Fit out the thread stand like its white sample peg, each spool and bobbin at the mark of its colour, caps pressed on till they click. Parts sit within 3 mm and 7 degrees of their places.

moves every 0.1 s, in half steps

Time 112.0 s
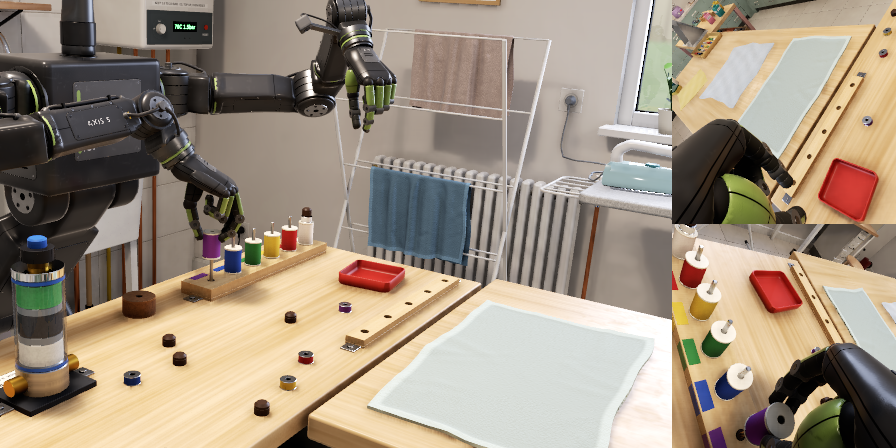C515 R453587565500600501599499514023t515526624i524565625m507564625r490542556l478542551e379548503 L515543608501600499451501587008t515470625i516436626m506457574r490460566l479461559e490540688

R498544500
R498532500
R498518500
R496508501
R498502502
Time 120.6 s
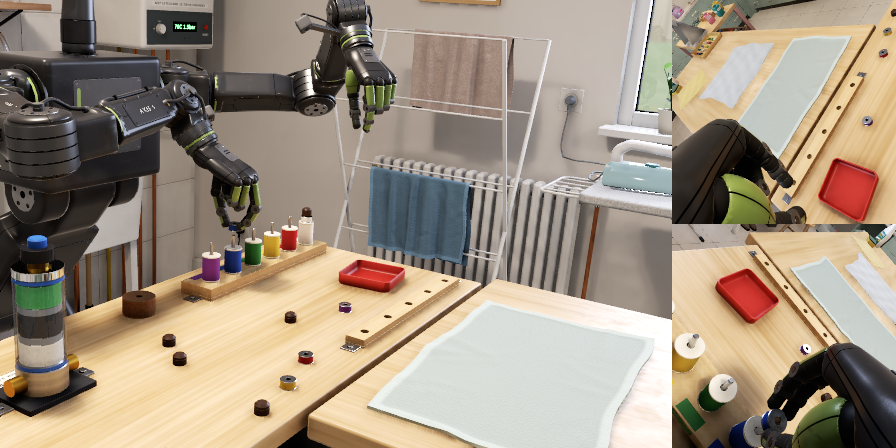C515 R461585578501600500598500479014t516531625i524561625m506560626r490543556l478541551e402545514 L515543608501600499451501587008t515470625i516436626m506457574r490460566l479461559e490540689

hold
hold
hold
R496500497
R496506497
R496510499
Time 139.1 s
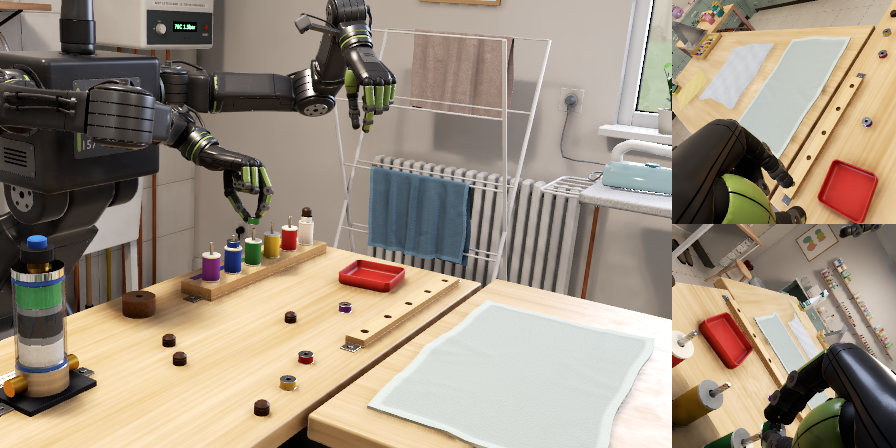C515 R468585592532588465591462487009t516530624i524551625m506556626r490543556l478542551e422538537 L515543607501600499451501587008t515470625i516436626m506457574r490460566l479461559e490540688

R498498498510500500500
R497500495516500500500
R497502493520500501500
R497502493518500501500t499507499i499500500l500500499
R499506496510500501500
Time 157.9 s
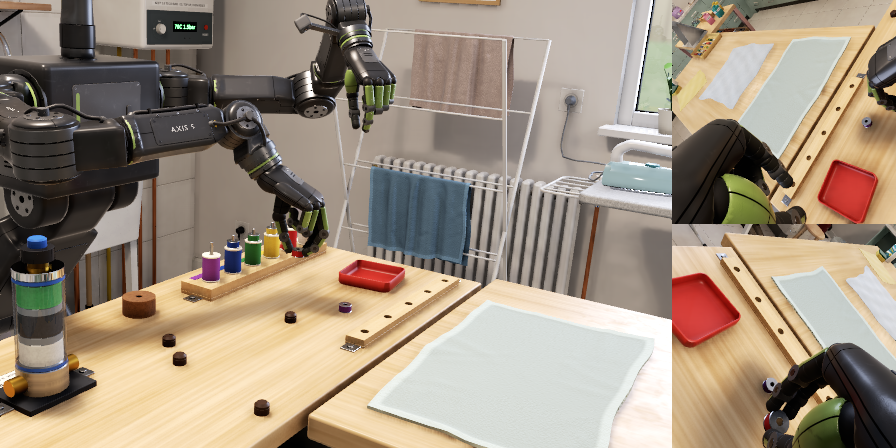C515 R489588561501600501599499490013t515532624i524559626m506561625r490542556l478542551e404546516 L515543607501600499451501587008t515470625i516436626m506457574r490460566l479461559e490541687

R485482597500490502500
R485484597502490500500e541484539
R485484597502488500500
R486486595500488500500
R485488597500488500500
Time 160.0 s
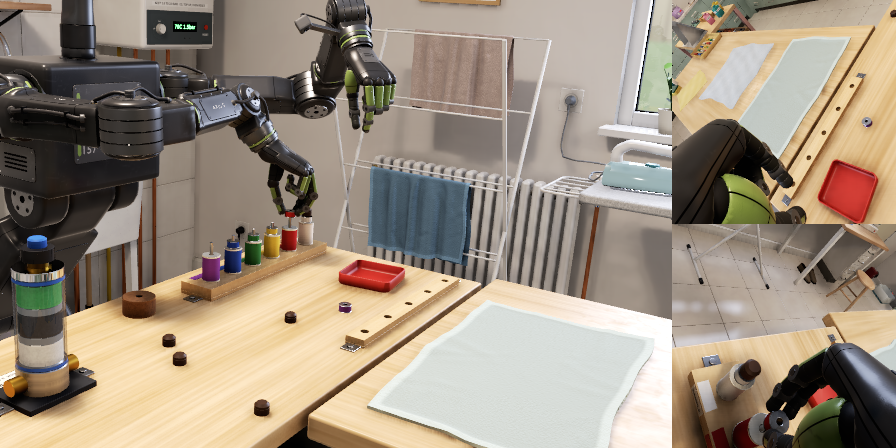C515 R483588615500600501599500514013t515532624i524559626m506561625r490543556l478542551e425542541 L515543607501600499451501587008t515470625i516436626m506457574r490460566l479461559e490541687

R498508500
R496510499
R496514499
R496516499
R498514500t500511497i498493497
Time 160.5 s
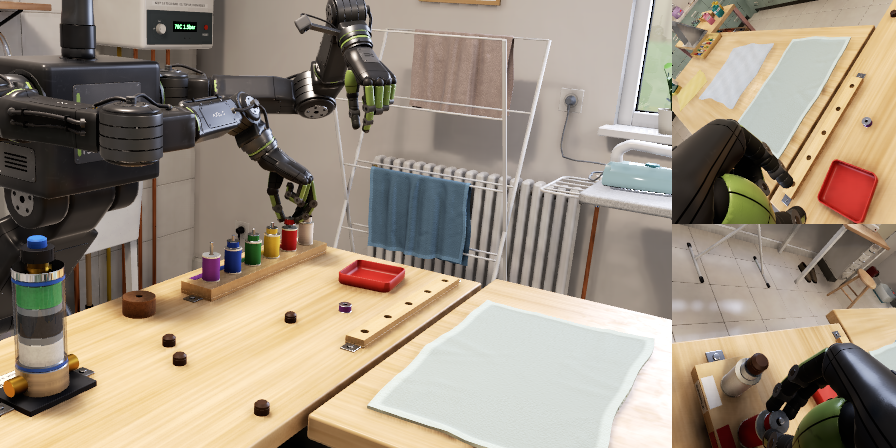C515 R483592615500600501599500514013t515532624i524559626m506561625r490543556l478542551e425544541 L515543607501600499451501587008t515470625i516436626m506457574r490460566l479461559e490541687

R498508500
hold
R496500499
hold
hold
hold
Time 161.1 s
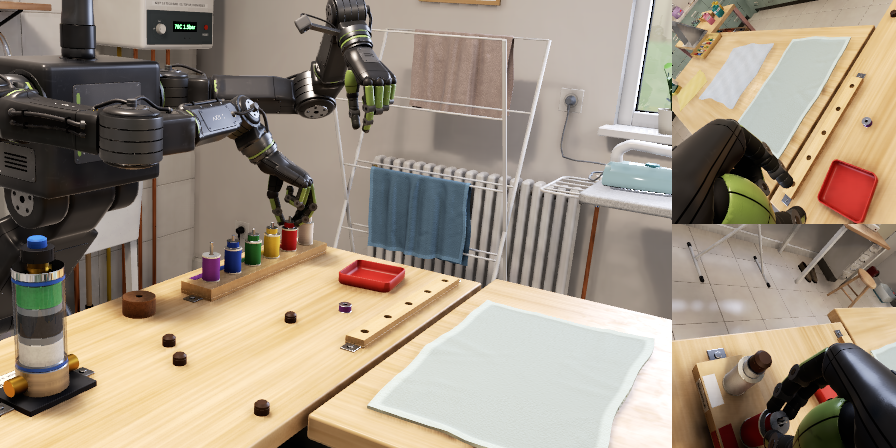C515 R483593615500600501599500514013t514531624i524558625m506561625r490543556l478542551e425545541 L515543607501600499451501587008t515470625i516436626m506457574r490460566l479461559e490541687

R498496500t501506499i499497499m500497499
R498494500t501500500i500499500m500499500
Rt500498500i500502500m500502500
R496492499t500496500i500504500m500505500
R496480499t500491500i500513500m500511500r500499502l500499501
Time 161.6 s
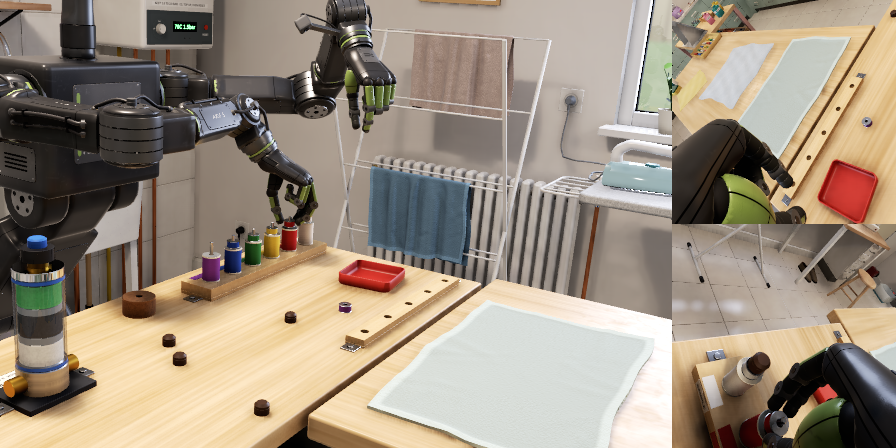C515 R483592615500600501599500514020t514528625i524562625m506565625r490543556l478542551e425545542 L515543607501600499451501587008t515470625i516436626m506457574r490460566l479461559e490541687

R499464496t501488500i500516500m500513500r500496504l501498505
R505448483t501492500i500512500m500509500r500499505l500499503
R513440466i500505500r500499503l501499505
R525454439r500501504l501499504
R535480414m501500500e476494458
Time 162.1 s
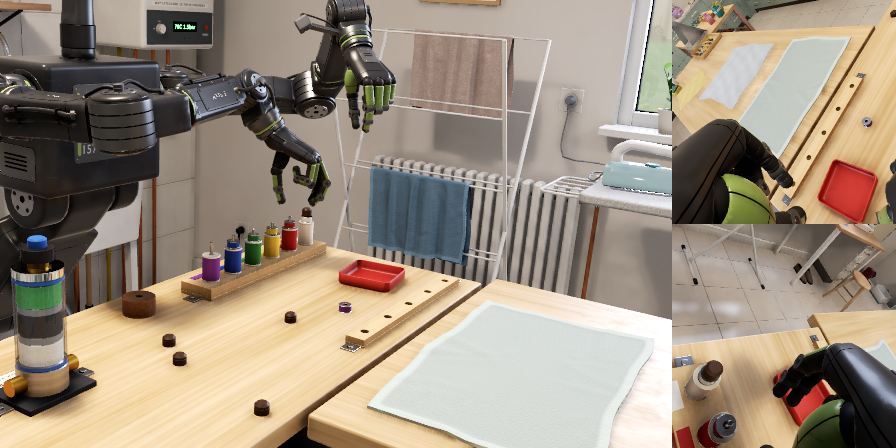C515 R486580608500600501599500514042t515518625i524575625m506576625r490541561l479540557e423540538 L515543607501600499451501587008t515470625i516436626m506457574r490460566l479461559e490541687

R539502403r500500503l500499502e472504455
R539514403r500500502l500500502
R539524405l500500501
R538526407498500500500r500499501
R538534409r500499501
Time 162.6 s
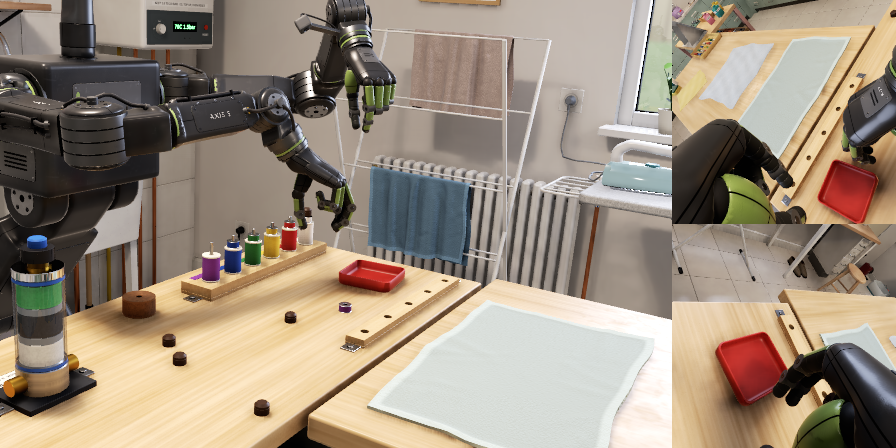C515 R499585579500600501599500514043t515518625i524575625m507576625r490541565l478539560e416543527 L515543607501600499451501587008t515470625i516436626m506457574r490460566l479461559e490540687

R538538409
R536540412r500500501
R533540416
R529540430
R523538443500498498500e503516505
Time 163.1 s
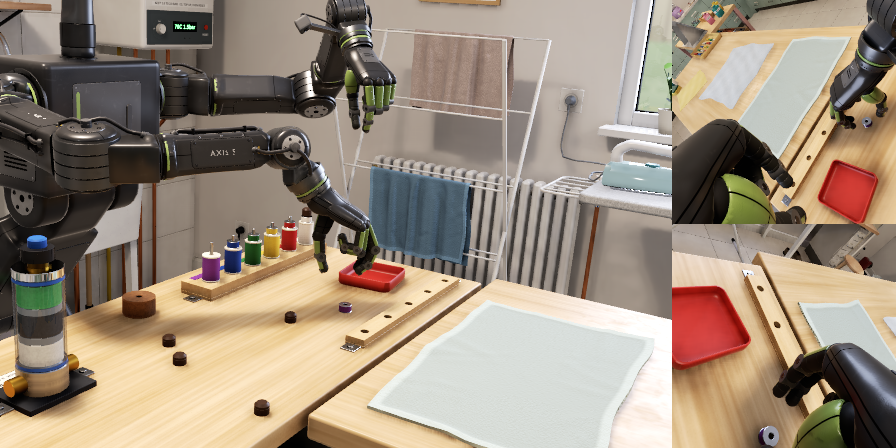C515 R509597557500600501599500514043t515518625i524575625m507576625r490540566l478539560e413551525 L515543607501600499451501587008t515470625i516436626m506457574r490460566l479461559e490540687

R514534462e501514504
R508524475
R501514490
hold
hold
hold
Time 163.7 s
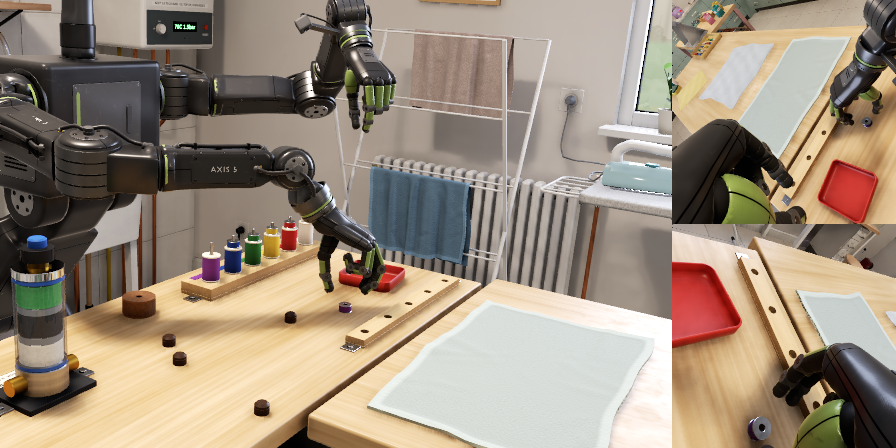C515 R511602553501600501599499515043t515518625i524575625m507576625r490540566l478539560e414554526 L515543607501600499451501587008t515470625i516436626m506457574r490460566l479461559e490541688

R496510499t500506500i500495500m500495500
R496522499
R496528499i500495500m500495500
R496526499t500505500i500495500m500495500
R496518499t500504500i500495500m500495500
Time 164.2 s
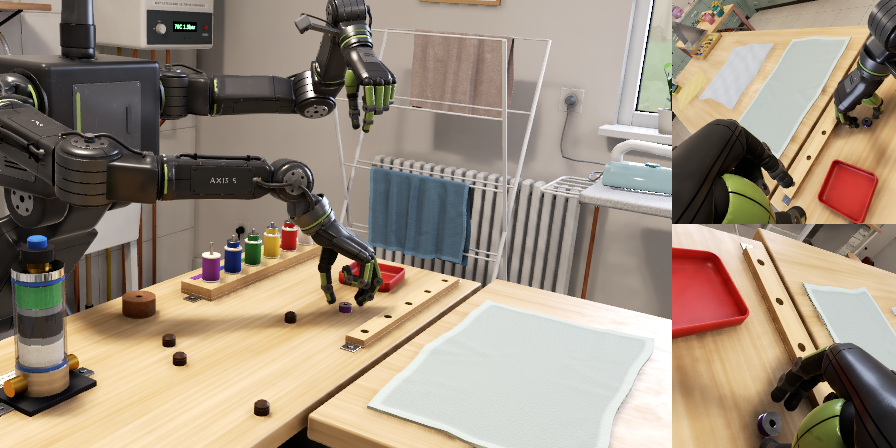C515 R511608553501600501599499515030t515524625i524569625m507569625r490540566l478539560e413557526 L515543607501600499451501587008t515470625i516436626m506457574r490460566l479461559e490541687

R498510500t500505500i500495500m500495500
Rt500505500i500495500m500495500
Rt500505500i500495500m500495500
Rt500505500i500495500m500495500
Rt500505500i500495500m500495500
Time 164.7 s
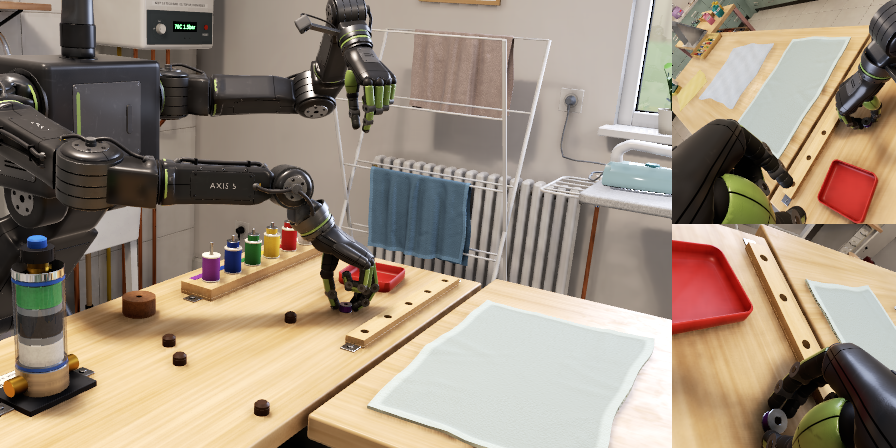C515 R511609553501600501599499515017t515530625i524562626m507563625r490540566l478539560e413558527 L515543607501600499451501587008t515470625i516436626m506457574r490460566l479461559e490541687

Rt500503499i500499499m500499499
R496498499t501508497i499497498m499497498r500500499l500500499
Rt501513495i499495498m499495497r500500497l501500497
R496496499t501514496
R494480501i499493499m500494498r500500497l501501497
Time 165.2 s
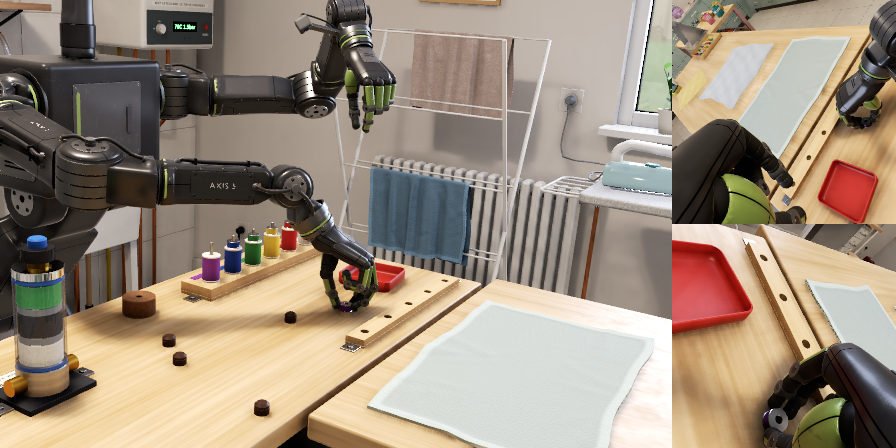C515 R511609553501600501599499515014t515533624i524561625m506561625r490540564l479539558e413558526 L515543607501600499451501587008t515470625i516436626m506457574r490460566l479461559e490541687

R488462502500498500500t501511497i499493498r500500497l501500498
R471450506500494500500l500500498
R452446509500494500500r500500497l500500498
R429444514500494500500e462468456
R414446517500494500500r500501497l500501498
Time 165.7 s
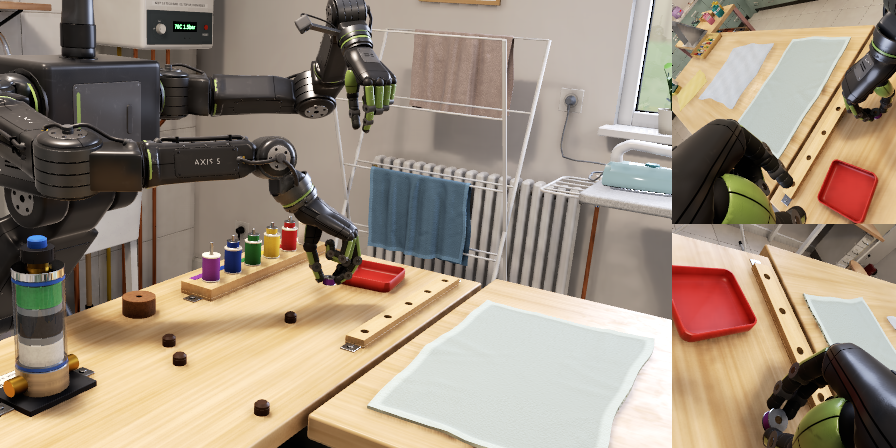C515 R501597555501600501598499519013t515532624i524561625m506561625r490540560l479540554e407551519 L515543607501600499451501587008t515470625i516436626m506457574r490460566l479461559e490541687

R408452518500494502500
R404458518500492502500
R404462520502492502500r500501498l500501498
R402466520502494502500
R402472521500494500500
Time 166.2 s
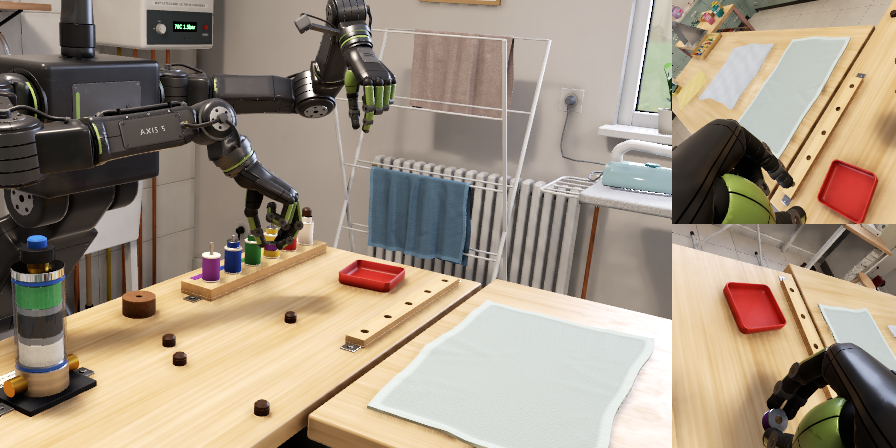C515 R478587560501600500597499524013t515532624i524561625m506561625r490541557l478541552e391547507 L515543607501600499451501587008t515470625i516436626m506457574r490460566l479461559e490541688

R404476520500494500500r499501499e447482474
R414484517502494502500
R429492516502492502500
R448502512
R467510507500496502500
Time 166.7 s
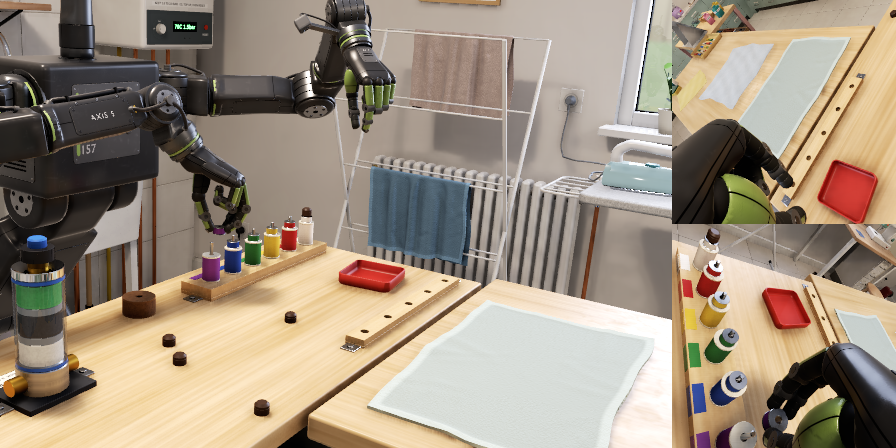C515 R456583565501600500595499530013t515532624i524561625m506561625r490542556l478541551e379545502 L515543607501600499451501587008t515470625i516436626m506457574r490460566l479461559e490541687

R483508504
hold
hold
hold
Re504528503
Re509556507
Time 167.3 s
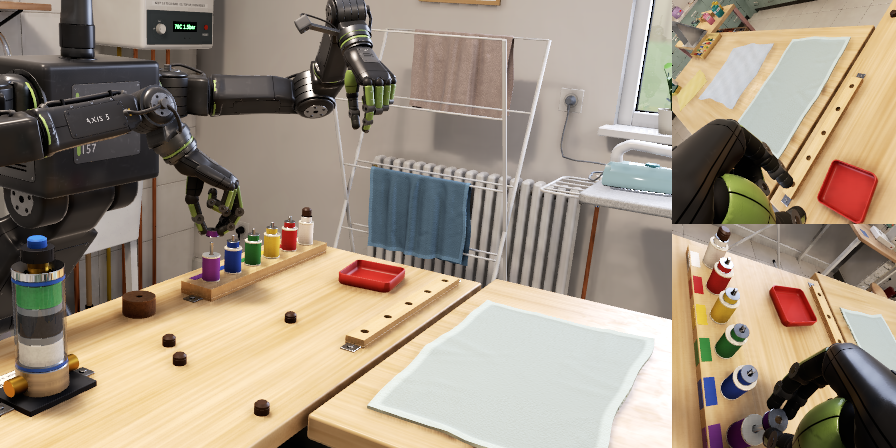C515 R453585565500600500595500531013t515532624i524561625m506561625r490542556l478541551e378548502 L515543607501600499451501587008t515470625i516436626m506457574r490460566l479461559e490541687

R498500502e509570509
Re512572516
Re513572520
Re514572524
R498500502e516572531
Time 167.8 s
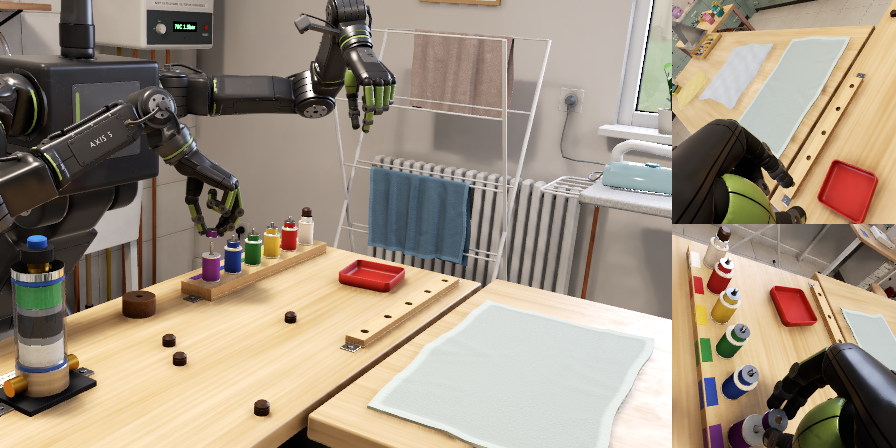C515 R453585565500600500595500531013t515532624i524561625m506561625r490542556l478541551e381567507 L515544607501600499451501587008t515470625i516436626m506457574r490460566l479461559e490541687

Re519570537
R498498502e520568541
Re521568548
R498498502500500500500e519558545
Re512532528
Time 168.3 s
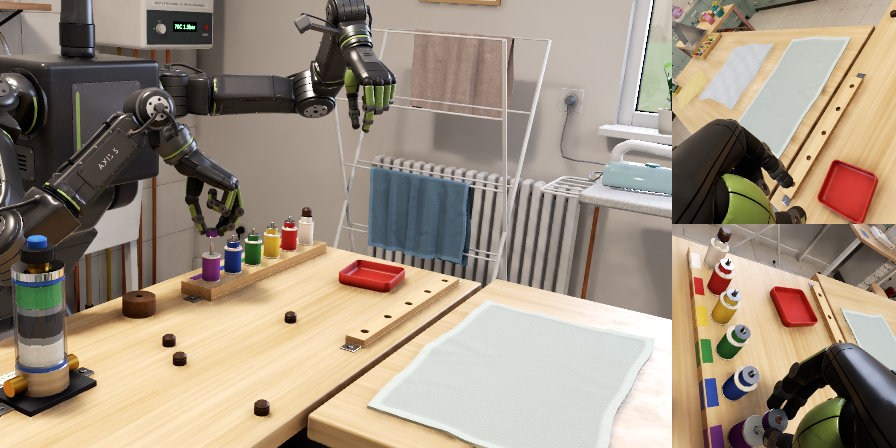C515 R453585566500600500595500531013t515532624i524561625m506561625r490542556l478541551e386585518 L515543607501600499451501587008t515470625i516436626m506457574r490460566l479461559e490541687

hold
Ri498493498r500501500
hold
hold
R496504497
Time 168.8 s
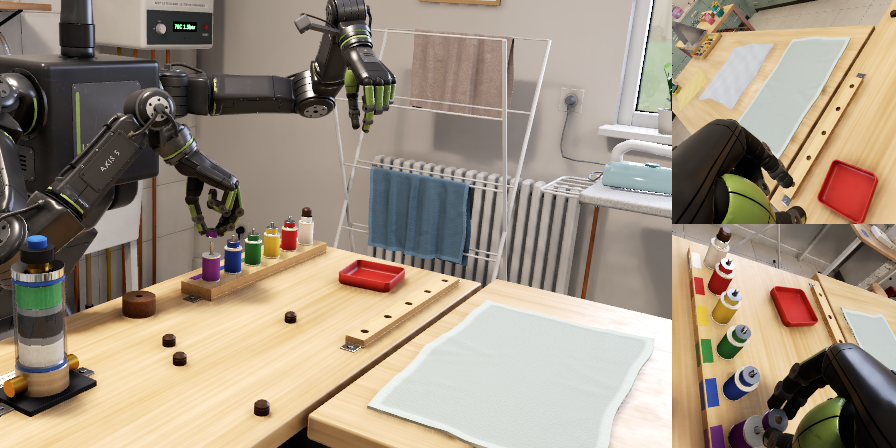C515 R453585566500600500595500531013t515532624i524561626m506561625r490543556l478541551e387586519 L515543607501600499451501587008t515470625i516436626m506457574r490460566l479461559e490541687

R497510495
R496510497
R496508499
R498508500
R498508500
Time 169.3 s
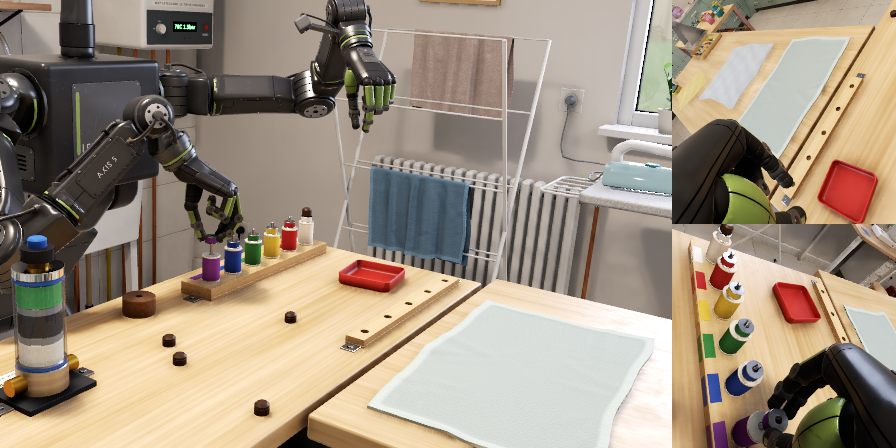C515 R452588565500600500595500531013t515532624i524561626m506561625r490543556l478541551e385587519 L515543607501600499451501587008t515470625i516436626m506457574r490460566l479461559e490541687

R498512500
R498514500
R498516500
R498514500
R498508500
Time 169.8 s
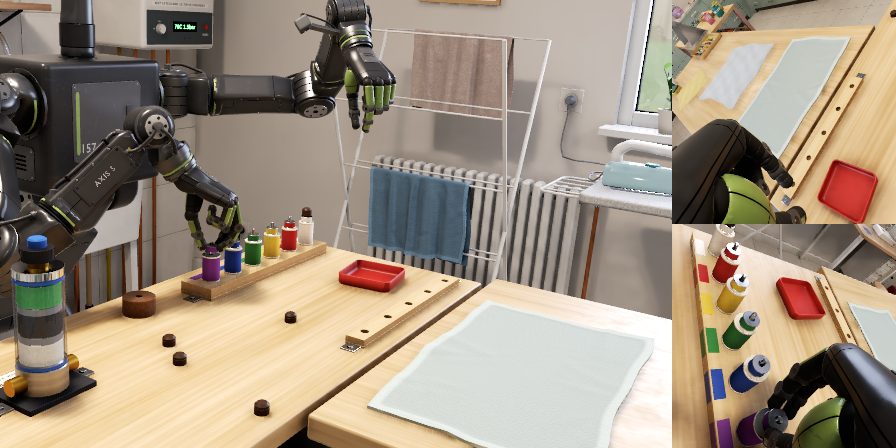C515 R453592565500600500595500531013t515532624i524561626m506561625r490543556l478541551e383589519 L515543607501600499451501587008t515470625i516436626m506457574r490460566l479461559e490541687

R496504499
hold
hold
R498498500
hold
Rt500508498i499494498m500496498
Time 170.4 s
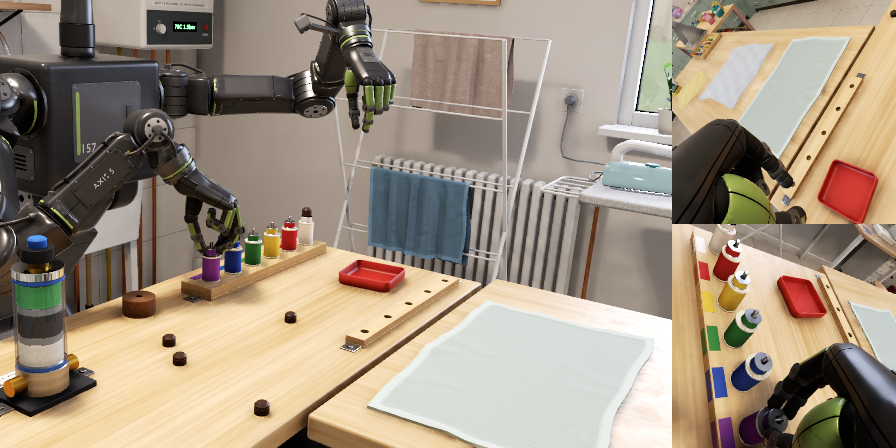C515 R453593565500600500595500531014t515532624i524561626m506561625r490543556l478541551e382590519 L515543607501600499451501587008t515470625i516436626m506457574r490460566l479461559e490541687

R498496500t500503499i500498499m500499499
Rt500499500i500501500m500501500
R498496500t500497500i500504500m500503500
R498494500t500496500i500505500m500505500
R498482500t500488500i500513500m500513500r500498503l500500503
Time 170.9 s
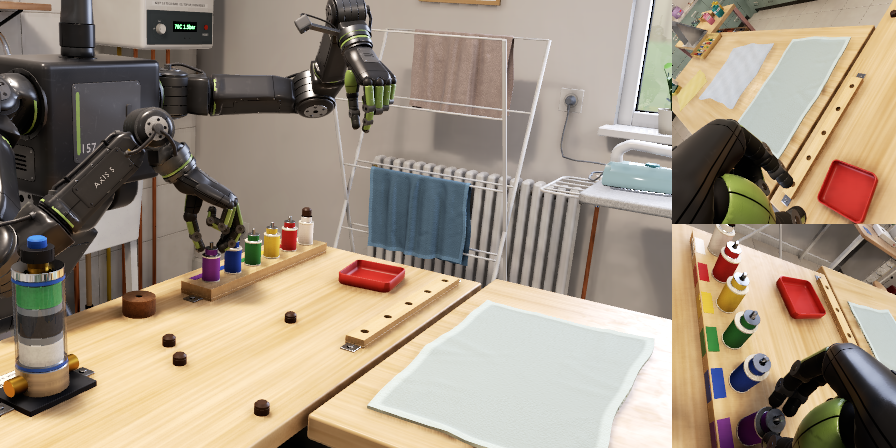C515 R453592565500600500595500531022t515528624i524565625m506565625r490543556l478541551e382590519 L515543607501600499451501587008t515470625i516436626m506457574r490460566l479461559e490541687

R496466499t500490500i500510500m500510500r500497504l500499503
R493446495500498500500t500494500r500498506l501498506
R488434486500494500500i500501500l500499504e516454476
R471438461500492500500e484446457
R453454438500490500500r500500502l500500502e449462452
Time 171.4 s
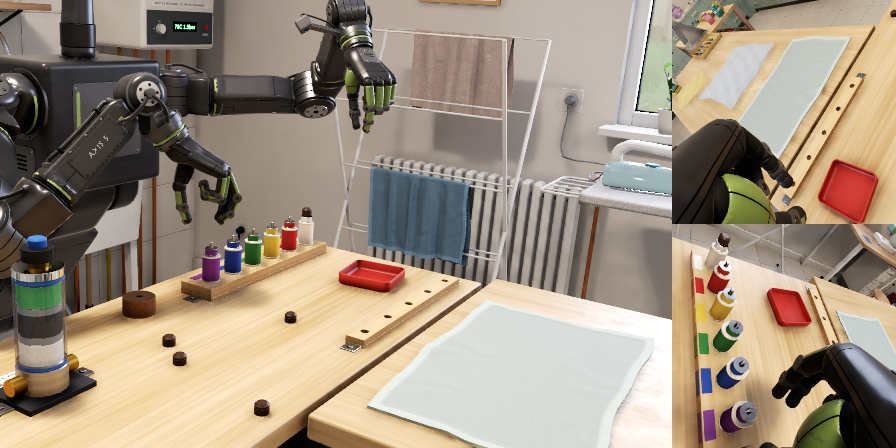C515 R450579561500600500594500535039t515520624i524574625m506574625r490540563l478540557e384580514 L515544607501600499451501587008t515470625i516436626m506457574r490460566l479461559e490541687

R441476424502490500500r500500502e423484460
R437496420502490500500r500500502e407498470
R437510420500490500500r500500502l501500501e398502476
R439520420500490500500e395502484
R441526422500490500500e396500492
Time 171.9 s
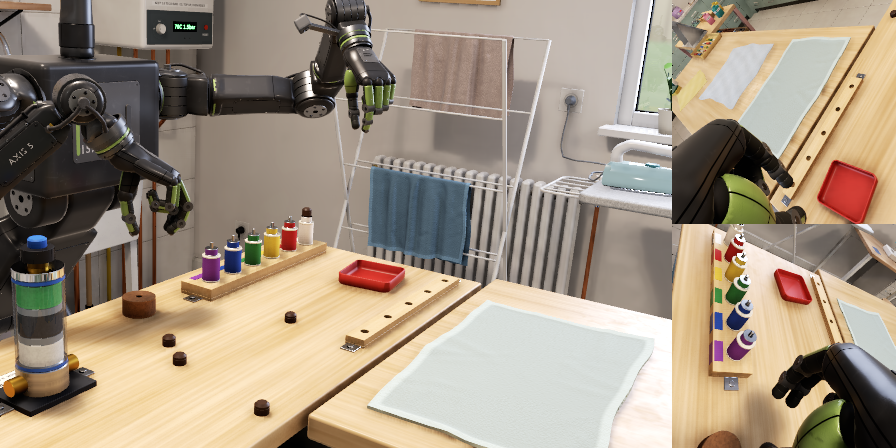C515 R432579538501600500590499544039t515520624i524574626m506574625r490540566l479540559e359578506 L515543607501600499451501587008t515470625i516436626m506457574r490460566l479461559e490541687

R441530422500490500500l500499501e399496499
R441534424500490500500e404494506
R441536424498490500500e414490509
R442538427498490502500e421490512
R442540429500490502500e435492514
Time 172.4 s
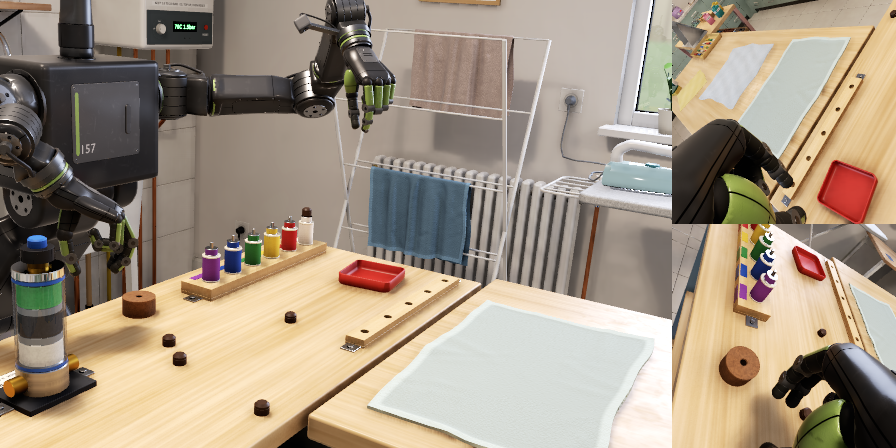C515 R416589517501600500585499553039t515520624i524574626m506574625r490540566l478539560e333576508 L515543607501600499451501587008t515470625i516436626m506457574r490460566l479461559e490541687

R444540431500490500500
R447542435498490500500
R454538442498488502500
R462532454498490502500
R473526468500492500500
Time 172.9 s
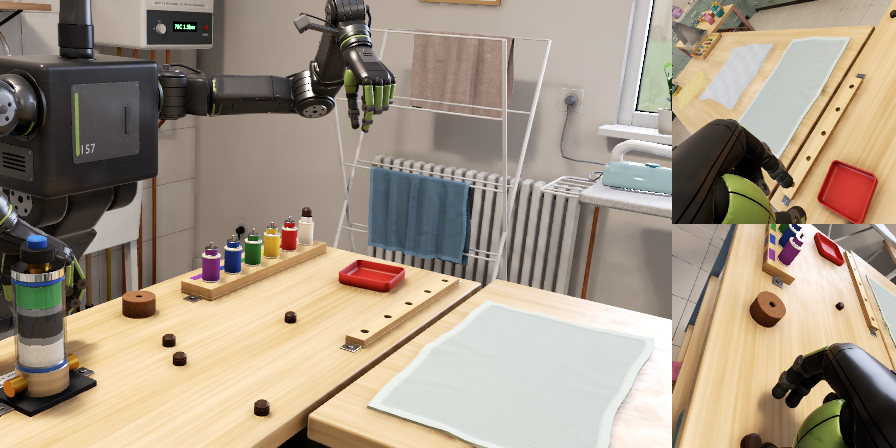C515 R405599502502600500580499560039t515520624i524574626m506574625r490540566l478539560e323576512 L515543607501600499451501587008t515470625i516436626m506457574r490460566l479461559e490541687

R481520479500494500500
R491510491
hold
R499498504
hold
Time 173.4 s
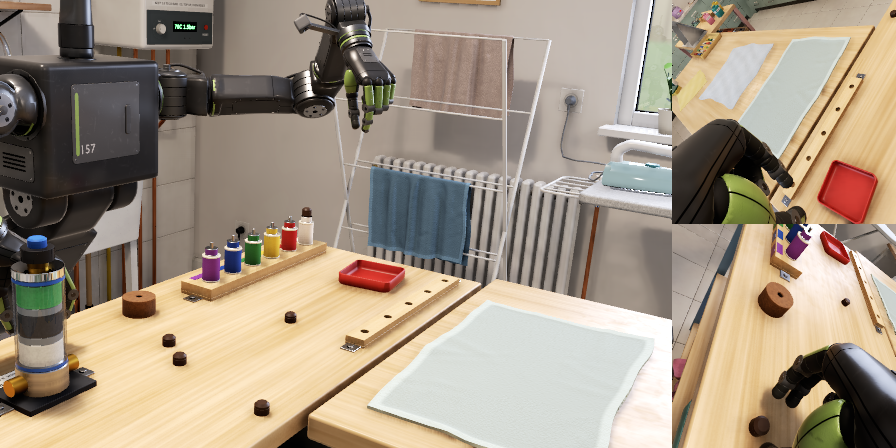C515 R402602499502600500579499562039t515520624i524574626m506574625r490540566l478539560e322577513 L515543607501600499451501587008t515470625i516436626m506457574r490460566l479461559e490541687

R498500502t500505500i500495500m500495500
R499512504
R501524504498498502500t500505500i500494500
R499528504t500504500i500494500m500495500
R499526504500500500500t500504500i500494500
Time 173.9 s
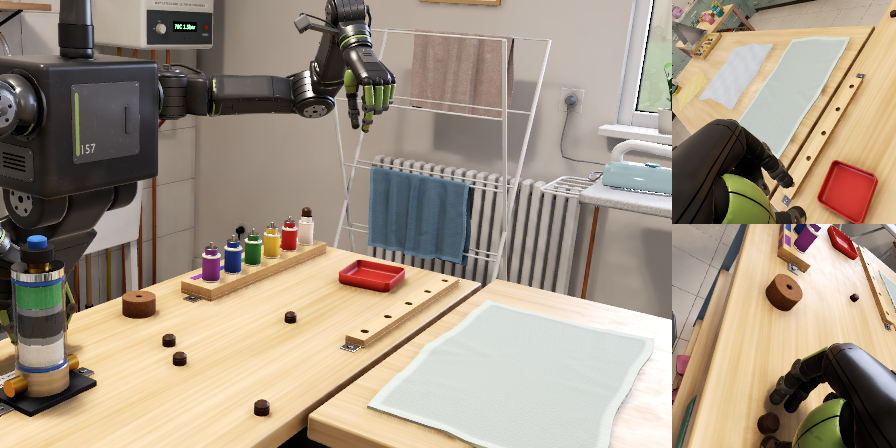C515 R403607499501600499578500563025t515526624i524566626m506567625r490540566l478539560e322578514 L515543607501600499451501587008t515470625i516436626m506457574r490460566l479461559e490541687

R499518504t500504500i500494500m500495500
R498510502t500505500i500494500m500495500
R498504502t500505500i500494500m500495500
Rt500504500i500494500m500495500
Ri500494500m500495500
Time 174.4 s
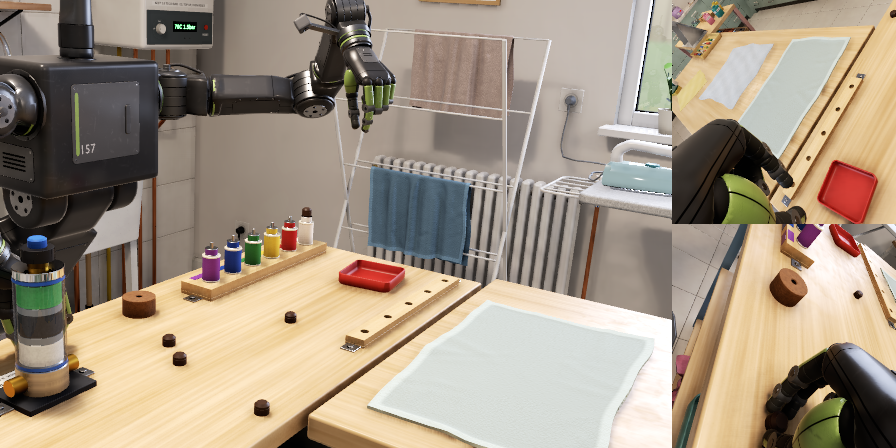C515 R403610499501600500578499562013t515531625i524558626m506561625r490540566l478539560e321580515 L515543607501600499451501587008t515470625i516436626m506457574r490460566l479461559e490541687

Ri499498499m500499500
Rt501508498i499497499m500499499r500500499l501501499
Rt501513496i499496498m500497498r500500497l501500497
Rt502513496i499494498m500496498l501500497
R500494502t501513496i498492497m500494497r500500497l501500497
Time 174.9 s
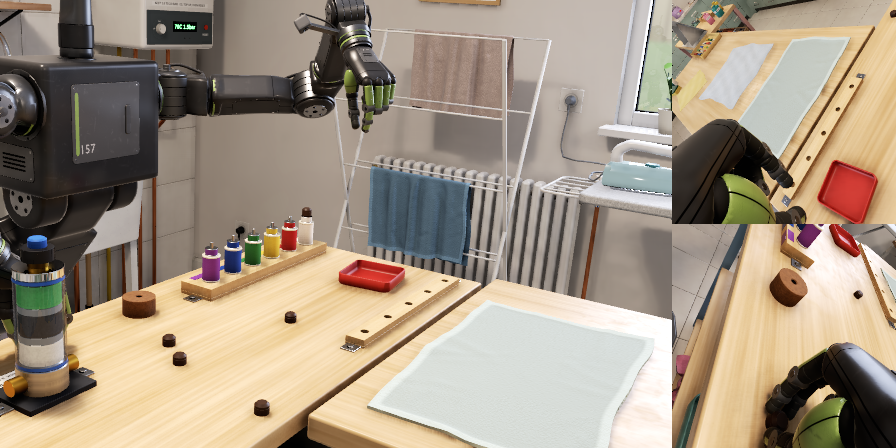C515 R403609499501600500578499562011t515533624i524557626m506561625r490540563l479539557e321580515 L515543607501600499451501587008t515470625i516436626m506457574r490460566l479461559e490541687

R503482507500502500500r500500497l501500497
R510468516t501512497
R523460534500504500500r500500497l500500498
R537458550500506500500
R547456564i499493498m499494498r500501497l500501498
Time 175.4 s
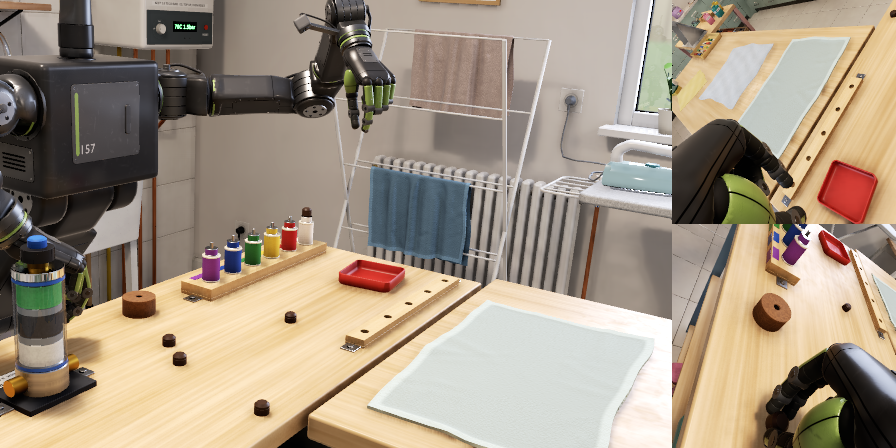C515 R409601507500600500580500560011t514533625i524557626m507560625r490540559l479539554e324578513 L515543607501600499451501587008t515470625i516436626m506457574r490460566l479461559e490541687

R554454573500504498500
R557458577500506498500
R557460579500506500500r500501498l500501499
R557462579500506500500
R559464580500506498500
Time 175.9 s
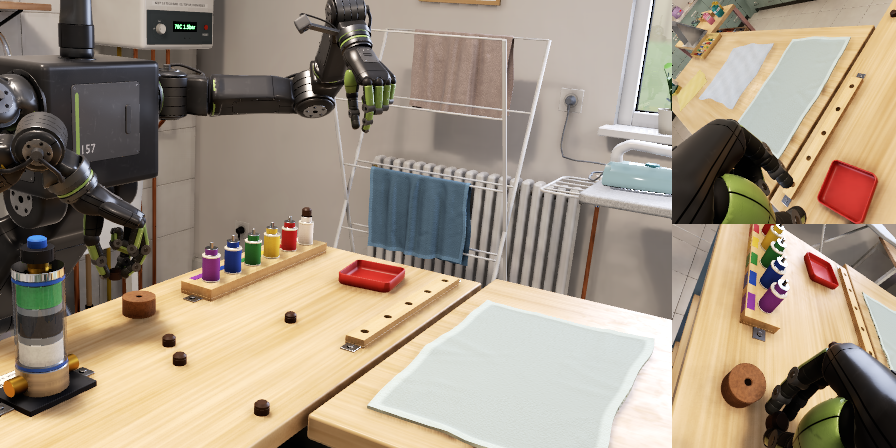C515 R424591528500600499583500556010t515533625i524557626m506560625r490541556l479541552e340580508 L515543607501600499451501587008t515470625i516436626m506457574r490460566l479461559e490541687

R558466582r499502499l500501499
R558468582502504498500
R558470582500506500500
R556474581500506500500
R556478581500506498500e601506525
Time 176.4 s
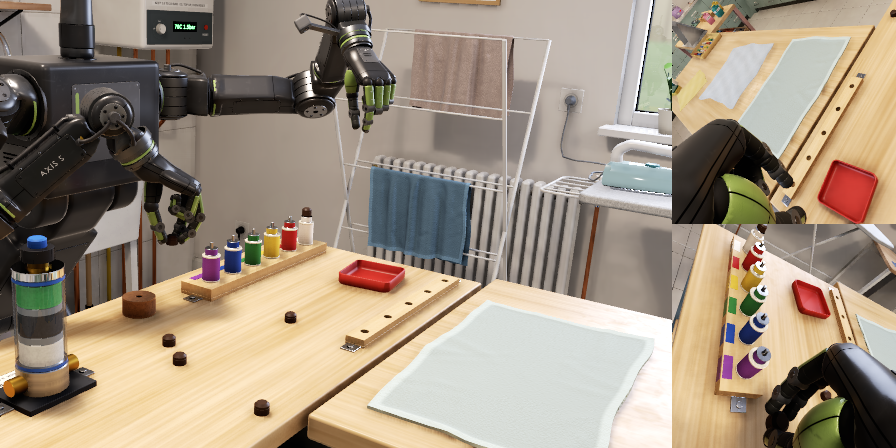C515 R439584547500600499585500552010t515533625i524557626m506560625r490543556l478542551e367582509 L515543607501600499451501587008t515470625i516436626m506457574r490460566l479461559e490541687

R555484579500504498500
R548492570500504500500
R538502556500506500500
R525514538
R513520522500502498500
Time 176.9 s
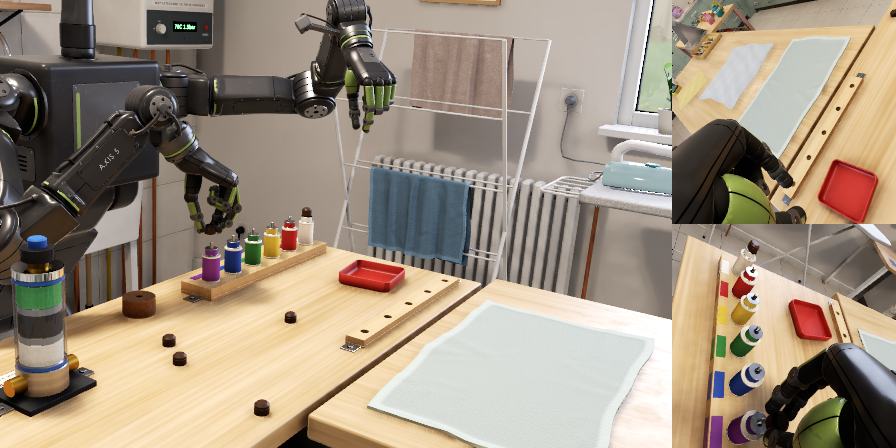C515 R452584565500600499588501548010t515533625i524557626m506560625r490543556l478542551e386583516 L515543607501600499451501587008t515470625i516436626m506457574r490460566l479461559e490541687

R505514509
hold
R496498499
hold
hold
R496500501
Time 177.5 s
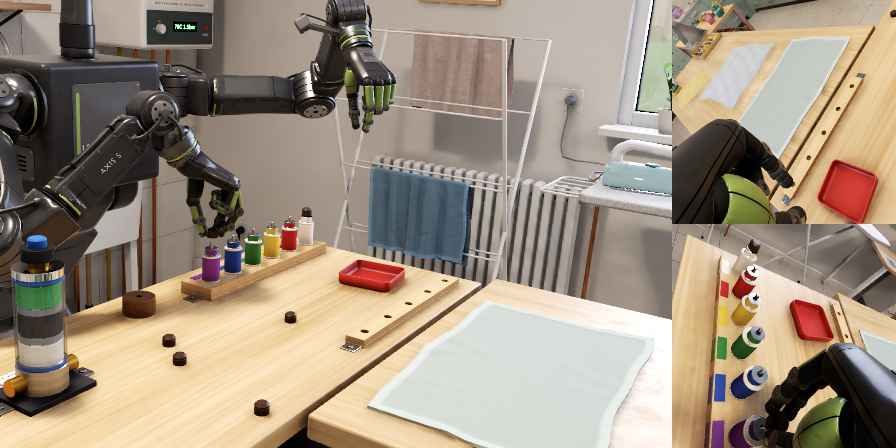C515 R453585566500600499588500548010t515533625i524557626m506560625r490543556l478542551e386584517 L515543607501600499451501587008t515470625i516436626m506457574r490460566l479461559e490541687

R494502501
R496504501
R496506501
R498508502
R498510500
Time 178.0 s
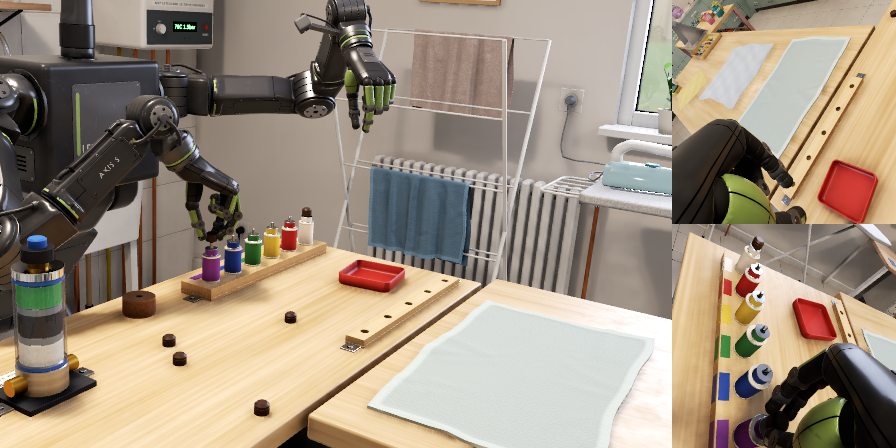C515 R452587566500600499588500548010t515533625i524557626m506560625r490543556l478542551e385585517 L515543607501600499451501587008t515470625i516436626m506457574r490460566l479461559e490541687

R498510500
R498510500
R498506500
R496502499
hold
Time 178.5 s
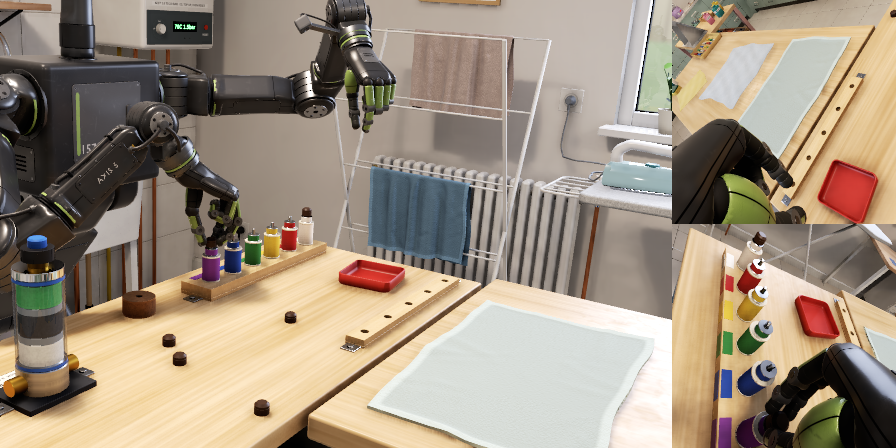C515 R452589566500600499588500548010t515533625i524557626m506560625r490543556l478542551e383586517 L515543607501600499451501587008t515470625i516436626m506457574r490460566l479461559e490541687

hold
Rt502512496m500495498
R498498500t501506498i499497499m500498499
R498496500t500499500i500501500m500501500
Rt500498500i500502500m500502500
R498496500t500496500i500504500m500504500
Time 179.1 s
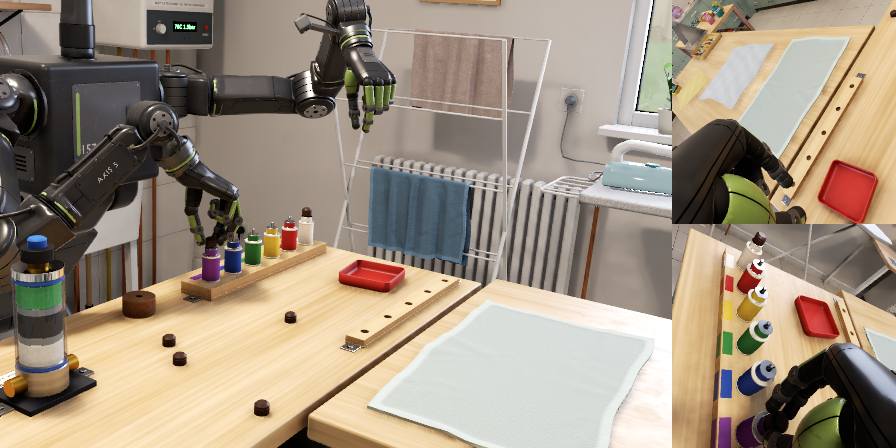C515 R452589566500600499588500548014t514531625i524559626m506562625r490543556l478542551e383586517 L515543607501600499451501587008t515470625i516436626m506457574r490460566l479461559e490541687

R498496500t500489500i501515499m500512500r500498502l500499502
R498494500t500488500i500516499m500513500r500499504l500499503
R498484502t501492500m500508500r500497504l501498506
R498470500500502500500i499504500r500499506l500499504
R498454488500504500500r500499503l500500503
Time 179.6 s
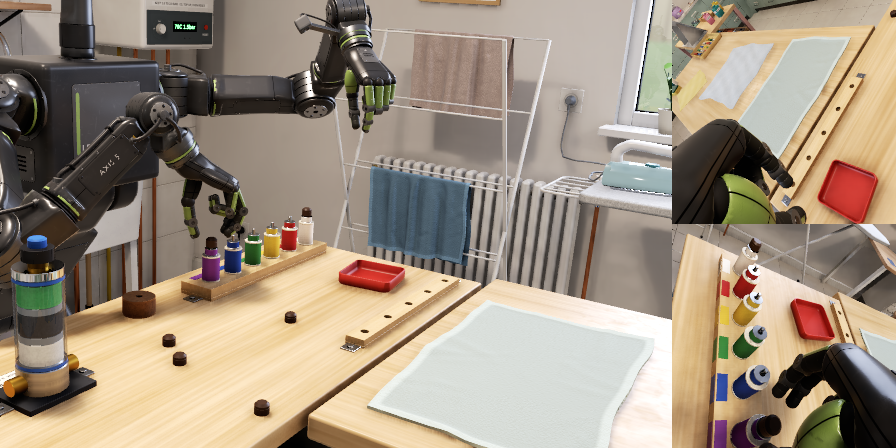C515 R452585565500600499588500547040t515519625i524574625m506574625r490540562l478540556e385585517 L515543607501600499451501587008t515470625i516436626m506457574r490460566l479461559e490541687

R496444471500506500500r500500502l500500502
R493456442502510500500r500500502
R488476417502512500500
R486498405500514500500r500500502l501500501
R488512405500514498500r500500502
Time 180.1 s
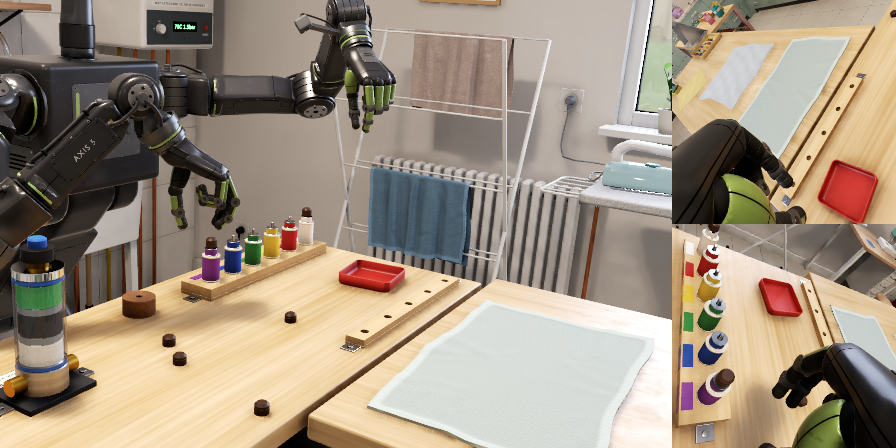C515 R450578546500600500593499538040t515519625i524574625m506574625r490540565l478540558e379579511 L515543607501600499451501587008t515470625i516436626m506457574r490460566l479461559e490541687

R488524407500512500500l501500501
R489530411500512500500l500499501
R489538413498514500500e448512496
R489542415498514500500
R490548422500512500500
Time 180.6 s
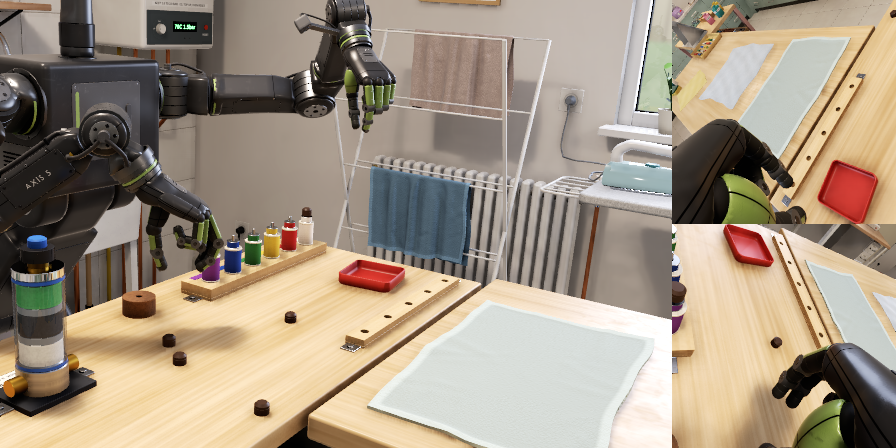C515 R448588522501600501597499526040t515519625i524574625m506574625r490540566l478539560e364581508 L515543607501600499451501587008t515470625i516436626m506457574r490460566l479461559e490540687

R490550430500512500500
R492548444498514500500
R494544459498514500500
R496538475500510498500
R498528490500508498500
